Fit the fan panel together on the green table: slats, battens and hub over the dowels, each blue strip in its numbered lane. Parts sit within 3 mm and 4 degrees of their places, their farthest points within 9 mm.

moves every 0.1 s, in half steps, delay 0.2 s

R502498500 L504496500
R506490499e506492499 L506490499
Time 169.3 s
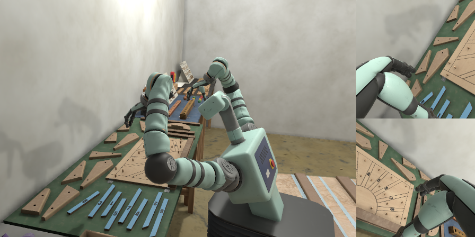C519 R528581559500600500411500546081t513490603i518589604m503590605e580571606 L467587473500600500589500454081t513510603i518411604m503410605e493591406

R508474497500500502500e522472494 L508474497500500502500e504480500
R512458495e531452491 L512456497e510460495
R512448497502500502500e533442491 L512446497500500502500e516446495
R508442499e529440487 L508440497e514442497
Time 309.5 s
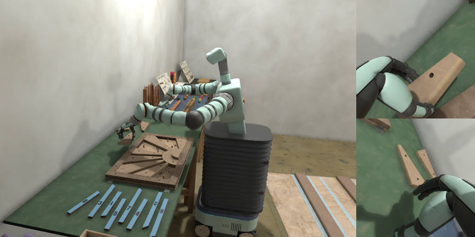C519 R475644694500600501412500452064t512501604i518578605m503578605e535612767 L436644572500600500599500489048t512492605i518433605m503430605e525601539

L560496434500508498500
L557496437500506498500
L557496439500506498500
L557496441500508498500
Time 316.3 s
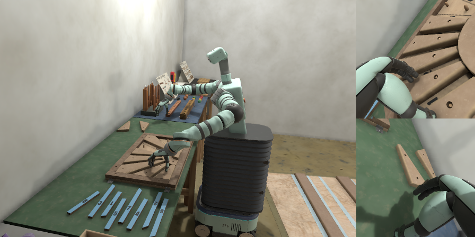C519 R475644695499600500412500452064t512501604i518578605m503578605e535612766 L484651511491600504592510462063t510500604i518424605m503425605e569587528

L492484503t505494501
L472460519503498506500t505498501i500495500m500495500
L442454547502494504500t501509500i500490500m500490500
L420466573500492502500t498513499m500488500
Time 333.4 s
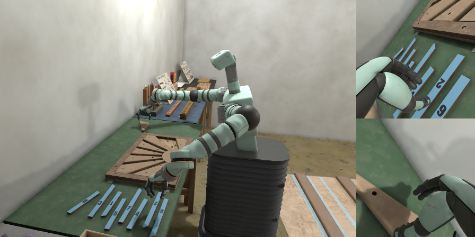C519 R445646669500600500400500494064t512501604i518578605m503578605e535609702 L488645444500600501594500465024t513478604i518442605m503442605e567571465

L505506465498486500500
L501500492
hold
hold
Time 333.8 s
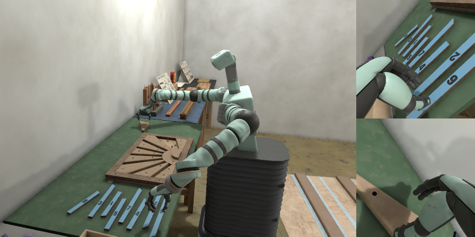C519 R445646669500600500400500494064t512501604i518578605m503578605e535609702 L490647432500600500598500482024t513478604i518442605m503442605e567575464

L502494502
hold
R502510500
R502532498
R502542500
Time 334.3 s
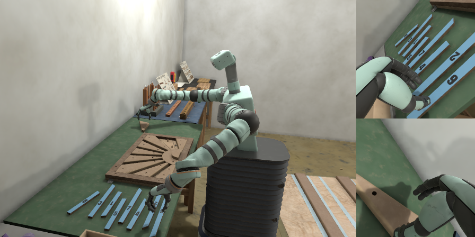C519 R445646669500600500400500494064t512501604i518578605m503578605e535609702 L490647432500600500598500482024t513478604i518442605m503442605e567575464

R502540502
R502530502t500506500i500495500m500495500
R502522500t500510500i500490500
R502512500t500505500i500495500m500495500
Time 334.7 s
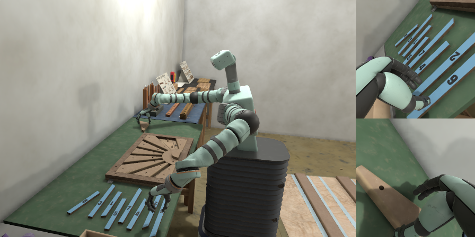C519 R445655669500600500400500494064t512501604i518578605m503578605e535614701 L490647432500600500598500482024t513478604i518442605m503442605e567575464

R502502502t500504500i500495500m500495500
Rt500499500m500495500
Rt500504500m500499500
Rt501513499i500494500m500498500
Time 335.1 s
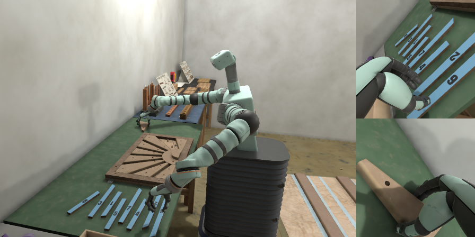C519 R444658669500600500400500494051t513507605i518569605m503571605e536615701 L490647432500600500598500482024t513478604i518442605m503442605e567575464

Rt501521498i499489499m500496500
R502490502t501521497i499488498m500494499
R502476502t501521497i499485498m500491499
R506458495
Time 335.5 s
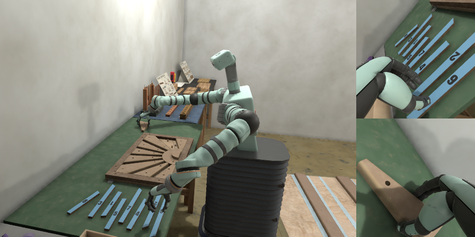C519 R445658669500600500400500494048t513510605i518569606m503572605e536615701 L490647432500600500598500482024t513478604i518442605m503442605e567575464

R513440487500498500500i500485498
R527438463500496500500i500486498
R546452432500492500500
R562472410498490498500
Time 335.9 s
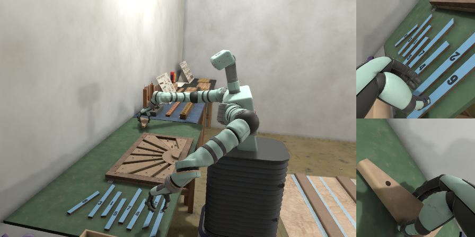C519 R446649666500600500400500493047t513510605i518568605m503571605e535612702 L490647432500600500598500482024t513478604i518442605m503442605e567575464

R567486400498490498500t501519497i500487498m500493499
R569496397500490500500
R569498399500490500500i500488498
R569496399500490498500
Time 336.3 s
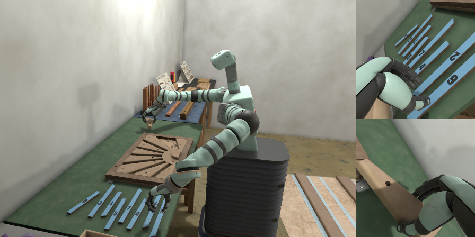C519 R461644643499600500401500486047t513509605i518568605m503571605e534610701 L490647432500600500598500482024t513478604i518442605m503442605e567575464

R569498397498488498500t501519497 L502496502
R569498397498488498500
R567496400500490498500
R568498402500490500500
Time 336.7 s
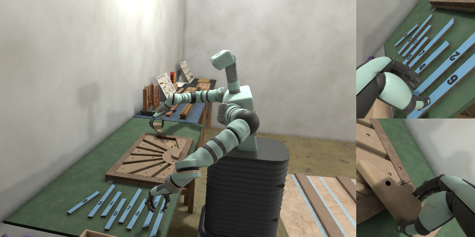C519 R474644623500600500402500479048t513509605i518568605m503571605e531611696 L490647432500600500598500482024t513478604i518442605m503442605e567575464

R569502399498488500500t500518498i499489499
R561512414498490500500
R545526438500494500500t501517498
R527526463500496498500
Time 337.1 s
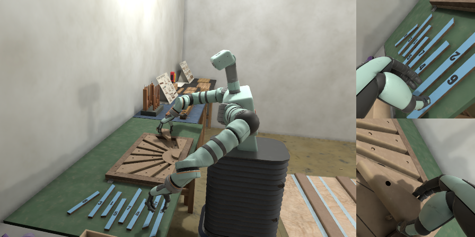C519 R488645601500600500404500471048t512509605i518568605m503571605e523612683 L490647432500600500598500482024t513478604i518442605m503442605e567575464

R513512487t501518498
hold
R502496502
hold
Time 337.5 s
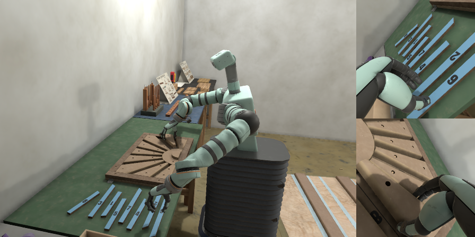C519 R493650594500600500405500469048t512509605i518568605m503571605e521615676 L489647432500600500598500482024t513478604i518442605m503442605e567575464

hold
Rt501519497i500488498
R502500500500500502500
R502504500502500502500
R502506500
R502506500
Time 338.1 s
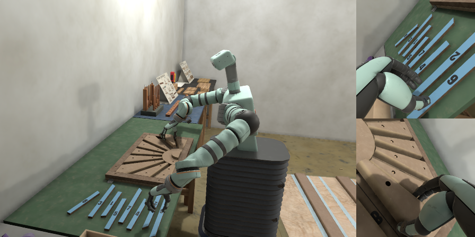C519 R493650594500600501405500469048t512509605i518568605m503571605e521615675 L490647432500600500598500482024t513478604i518442605m503442605e567575464

R502506502
R502508502t501522496i499487498m501492498
R502508502t502533491i499479495m501488497
R502508502t503537489i499476495m500487497
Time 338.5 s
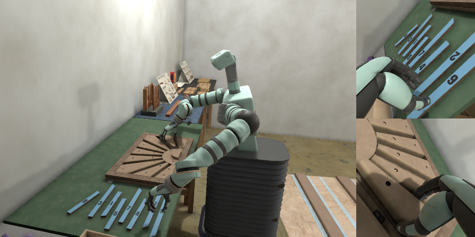C519 R493652594500600501405500469047t512509605i518568605m503571605e521616675 L490647432500600500598500482024t513478604i518442605m503442605e567575464

R502508502t504538488i499475494m500486497
R502508502
R502508502t503537489
R502508502t503535490i500477495m500487497
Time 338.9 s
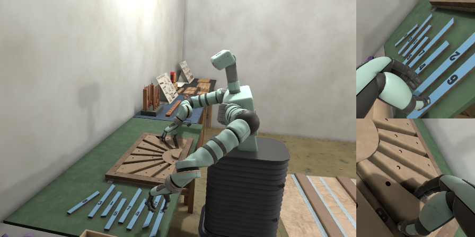C519 R493655594500600501405500469046t512510605i517567605m503570605e522618675 L490647432500600500598500482024t513478604i518442605m503442605e567575464

R502508502t502531492i500480496m500488498
R502512502t502528494i500482497m500489498
R502496502t502525495i500484498m501490499
Rt502524495
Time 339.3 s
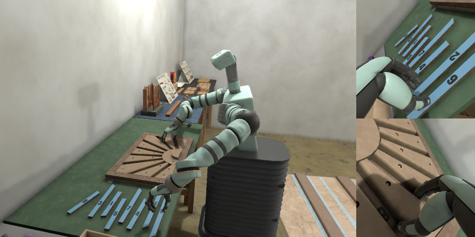C519 R493656594499600501405500469046t512510605i518568605m503570605e522619675 L490647432500600500598500482024t513478604i518442605m503442605e567575464

Rt501524495
Rm500491498
hold
R502498500
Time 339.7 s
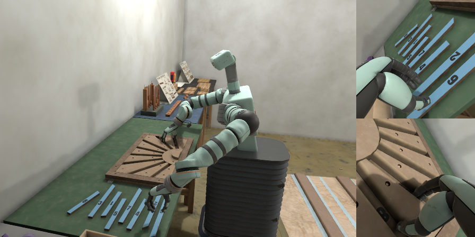C519 R493656594500600501405500469047t513510604i518567606m504570605e522619675 L489647432500600500598500482024t513478604i518442605m503442605e567575464

Rt501526495i499483497m500490498
Rt501523496i499485498m500491499
Rt501521497i499487498m500492499 Le504514498
Rt501520497i499488498m500493499 Le510526495
Rt501514498i500492499m500495499 L502498502e510526497
